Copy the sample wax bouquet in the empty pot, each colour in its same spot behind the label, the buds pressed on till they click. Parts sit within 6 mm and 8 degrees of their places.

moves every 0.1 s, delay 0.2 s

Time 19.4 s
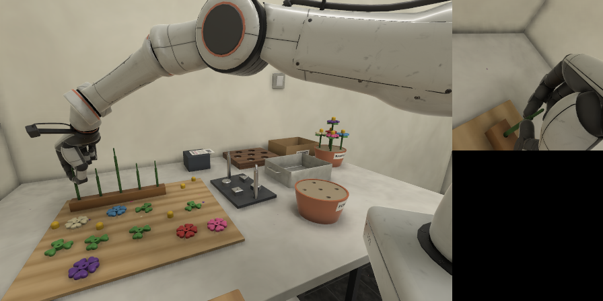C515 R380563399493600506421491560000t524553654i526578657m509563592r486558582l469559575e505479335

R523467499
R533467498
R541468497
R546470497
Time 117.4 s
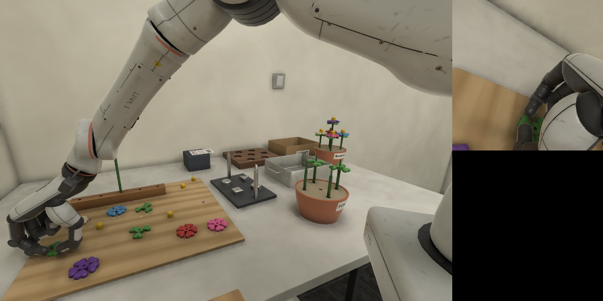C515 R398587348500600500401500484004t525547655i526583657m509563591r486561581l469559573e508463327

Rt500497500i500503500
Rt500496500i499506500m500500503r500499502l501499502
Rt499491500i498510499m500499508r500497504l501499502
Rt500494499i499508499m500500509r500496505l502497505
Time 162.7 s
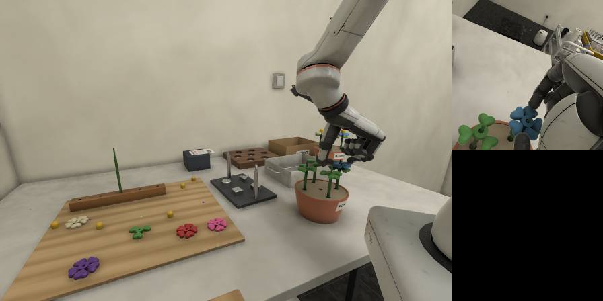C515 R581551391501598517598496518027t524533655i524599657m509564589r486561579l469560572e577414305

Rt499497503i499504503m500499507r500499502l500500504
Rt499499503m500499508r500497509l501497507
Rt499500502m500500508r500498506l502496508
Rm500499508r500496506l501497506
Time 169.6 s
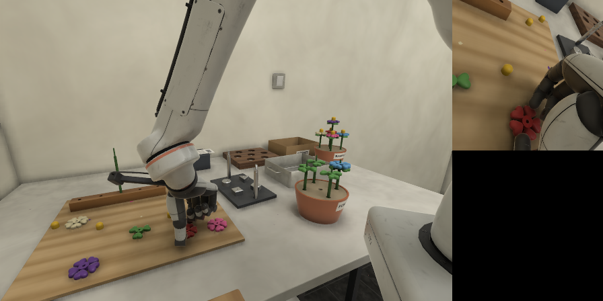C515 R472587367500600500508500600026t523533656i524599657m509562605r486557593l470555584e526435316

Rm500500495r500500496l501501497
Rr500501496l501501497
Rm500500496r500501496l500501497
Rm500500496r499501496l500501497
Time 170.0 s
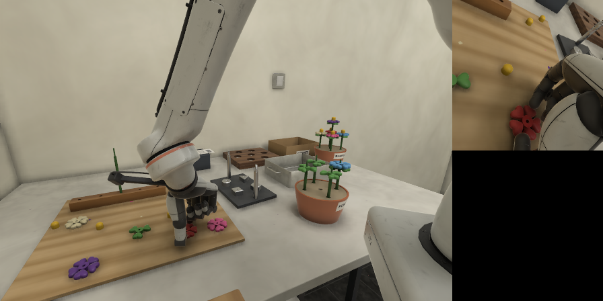C515 R472587367500600500508500600026t524533655i524599656m509562598r486557587l470557579e526436316

R501498500
R501493500m500501496r499501497l500501497
R502486501
R505477502500497500500
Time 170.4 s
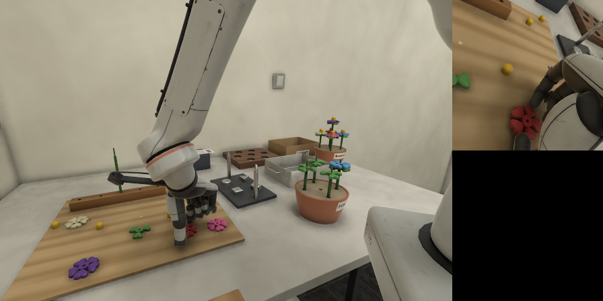C515 R472587367500600500508500600026t524533655i524599656m509561593r486558583l470558575e527435316

R510472504500495500500m500502498r500502498l500501499
R514472506499495498500
R516476507499496495500
R517478507498496493500
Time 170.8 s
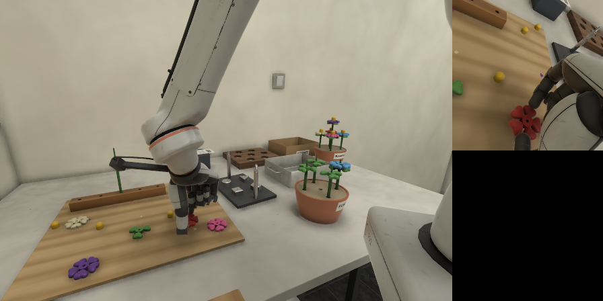C515 R474578368500600500504500600026t524533655i524599656m509563590r486559580l469559573e534430314

R517478507498496493500
R517478508498496494500
R518478508497496494500
R518478508496496494500
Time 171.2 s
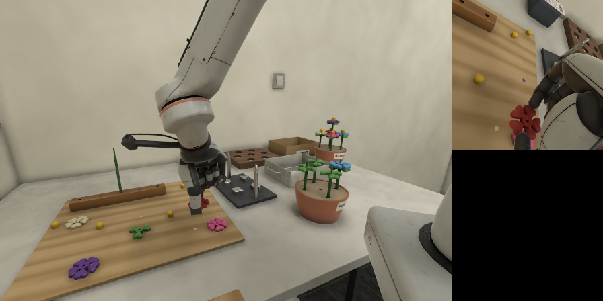C515 R482568371509600498497502600027t524533655i524599656m509564589r486560580l469560572e543424313

R517478507496495493500
R517478507496494493500
R517478508495494493500
R517478509494494494500
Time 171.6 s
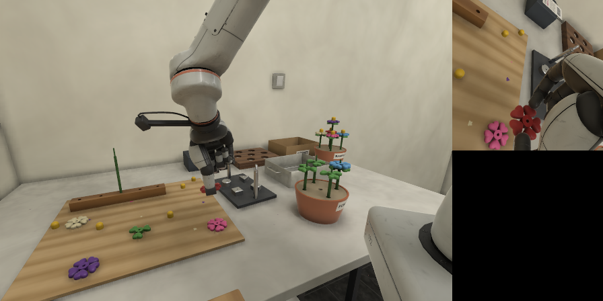C515 R491557375520598494490508599027t524533655i524599656m509564589r486560580l469560572e554419311

R518478509494493494500
R518479508493491494500
R517481508492491494500
R517482509491490494500
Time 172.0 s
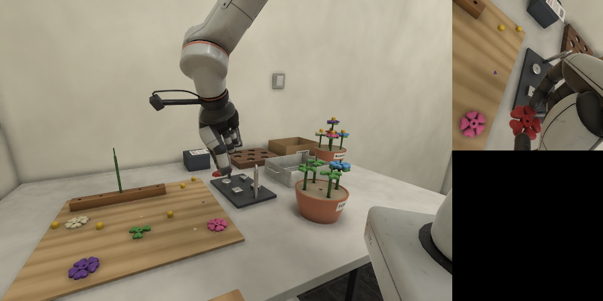C515 R498549378528595489482516597027t524533655i524599656m509564589r486560580l469560572e560418311

R518482509490489494500
R519484508490488495500
R519485508489488496500
R519486509489487497500
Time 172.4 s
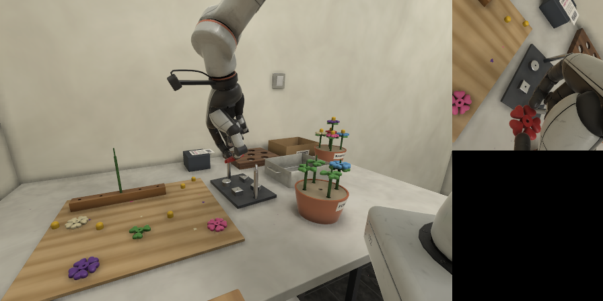C515 R505541381539590482469531590027t524533655i524599656m509564589r486560580l469560572e564417311

R520487509489486499500
R522488509489485501500
R524488510489485502500
R525489510490486503500
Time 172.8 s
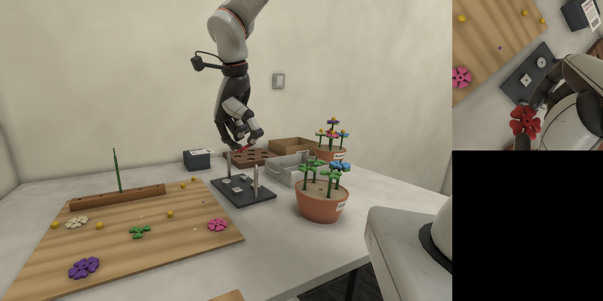C515 R514535385547585476454546576027t524533655i524599656m509564589r486560580l469560572e567416312

R526491510490485504500
R527492510491485505500
R528493510493486506500
R529495509494487508500
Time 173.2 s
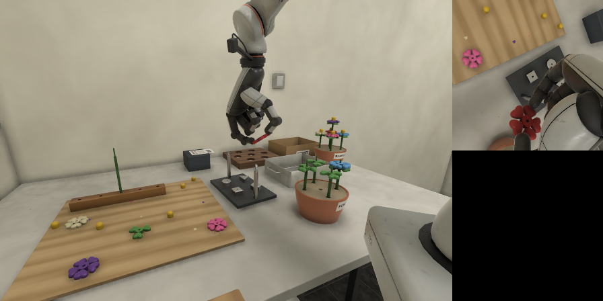C515 R526529390549583474434555552027t524533655i524599656m509564589r486560580l469560572e571416314

R528497509494487509500
R528499510496488509500
R528500509497489509500
R527500508498489510500
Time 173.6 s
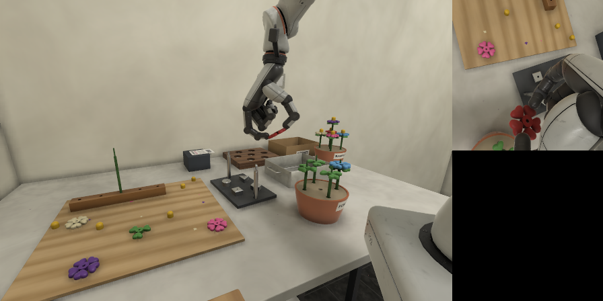C515 R536528394544586476420550534027t524533655i524599656m509564589r486560580l469560572e573416316

R526501508500490510500
R525502507501491510500
R525503507502492510500
R525504507502493510500
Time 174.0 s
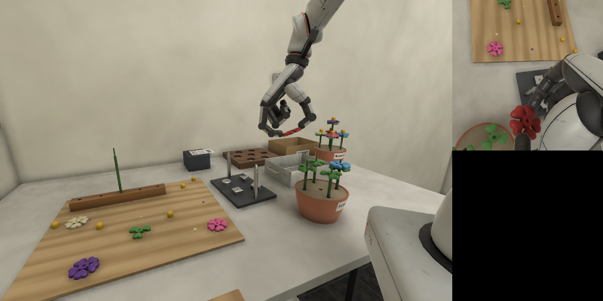C515 R549529400532593481408535516027t524533655i524599656m509564589r486560580l469560572e578417319

R524505507503494509500
R524507507504495508500
R524508506504496508500
R521508505504496509500
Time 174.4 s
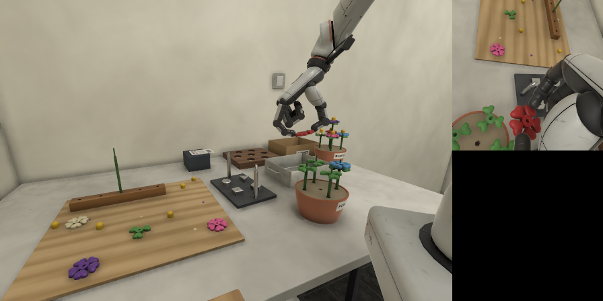C515 R557530403520597487403521508027t524533655i524599656m509564589r486560580l469560572e581417321

R516507503505495508500
R512506501506495507500
R508504500506495507500
R504502500
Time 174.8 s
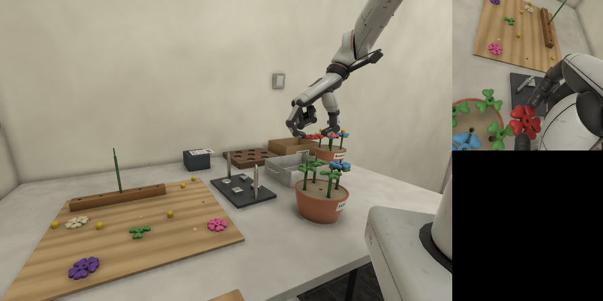C515 R566534407507600495400507502027t524533655i524599656m509564589r486560580l469560572e585418325

hold
hold
hold
R500499499500500500500
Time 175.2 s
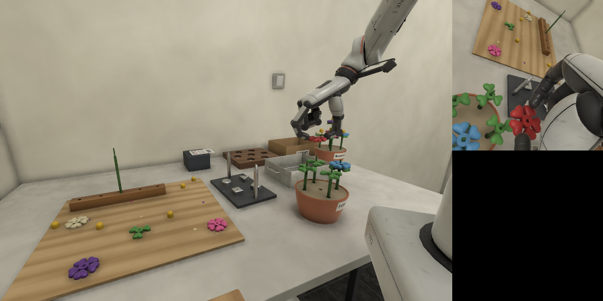C515 R567535407500600500400500498027t524533655i524599656m509564589r486560580l469560572e586419326

hold
R500502498
R500507495500499500500
R500512492500498500500
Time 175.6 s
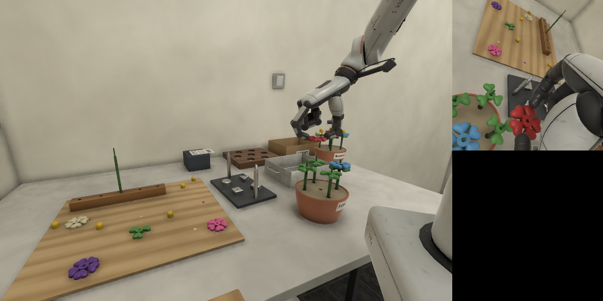C515 R567535407500600500400500498027t524533655i524599656m509564589r486560580l469560572e586419326

R500517491500498500500
R500519492
R499516496
R499512498
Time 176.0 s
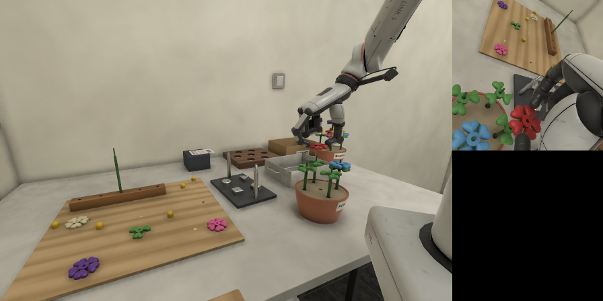C515 R568542404500600500400500496027t524533655i524599656m509564589r486560580l469560572e587419327

R500509499
R500505499
hold
hold
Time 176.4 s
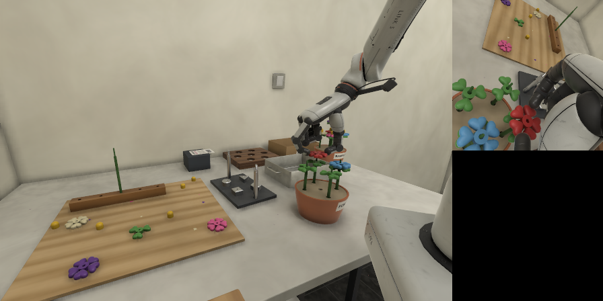C515 R568547404500600500400500496027t524533655i524599656m509564589r486560580l469560572e587420330

hold
hold
R499500499t499506498i501495499r500501499
R498500499
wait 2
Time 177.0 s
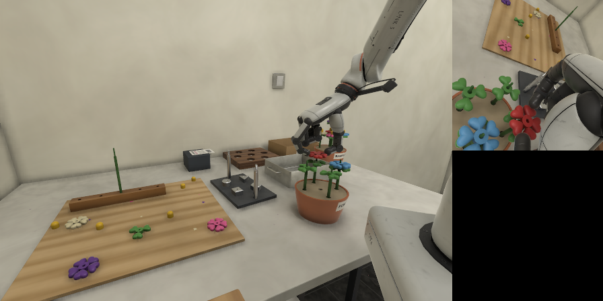C515 R568547404500600500400500496027t524533655i524599657m509564589r486560579l469560572e587420330

hold
R500503499
R500507499t500508497i501492497r499501500
R500508499i501491497
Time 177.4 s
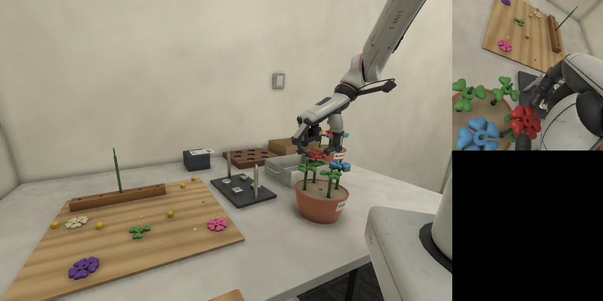C515 R567547404500600500400500496027t523533655i524599657m509564589r486561579l469560572e587420330

R500507499t501506498i501493498
R499504499t500502499i500498499r501500500
Rt500499500i500501500
Rt499498500i500502500
